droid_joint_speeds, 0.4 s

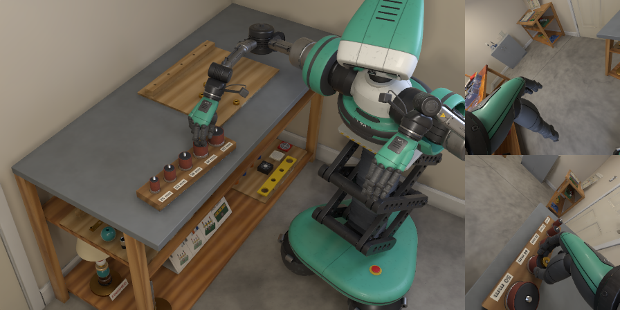R joints -21 80 44 122 79 -62 12, 494 -360 98, 2 -1 -100, 97 25 1, 29, tips 15 25 125, 24 68 125, 7 70 126, -10 40 66, -21 39 59. L joints 129 74 -69 125 91 -98 50, 441 250 308, 0 0 -100, -100 0 0, 96, tips 15 12 123, 21 -106 124, 4 -106 125, -13 -107 122, -28 -104 102. Torso joints 133. Base. Camera 1440 750 1337, -52 -54 -67, -73 69 1

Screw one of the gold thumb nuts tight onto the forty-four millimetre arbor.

[0.03, 0.13, -0.07, -0.21, 0.11, 0.10, -0.11, 0.72, 0.000, 0.000, 0.000, 0.000, 0.000, 0.000, 0.001, -0.003, -0.001, 0.000, 0.000, 0.000, 0.000, 0.000, 0.000, 0.00, 0.01, 0.00, 0.00, 0.00, 0.00, 0.00, 0.00, 0.000, 0.000, 0.000, 0.000, 0.000, 0.000, 0.000, 0.000, 0.000, 0.000, 0.000, 0.000, 0.000, 0.000, 0.000, 0.000, 0.000, 0.000, 0.000]
